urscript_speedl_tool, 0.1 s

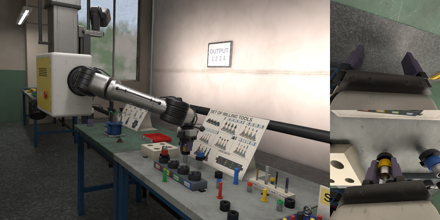R 123 378 1409, 0 100 0, 67 0 -74, 31. L -490 340 1781, 0 100 0, 59 0 -81, 94. Base. Camera 458, 0 13 99, 100 -4 0

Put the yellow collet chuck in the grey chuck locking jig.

speedl(in_tool([-0.001, -0.002, -0.058, 0.00, 0.00, 0.00]), a=5) # right
rq_move(197) # right
speedl(in_tool([0.000, 0.000, 0.000, 0.00, 0.00, 0.00]), a=5) # left
rq_move(0) # left
set_base([0.000, 0.000, 0.00])
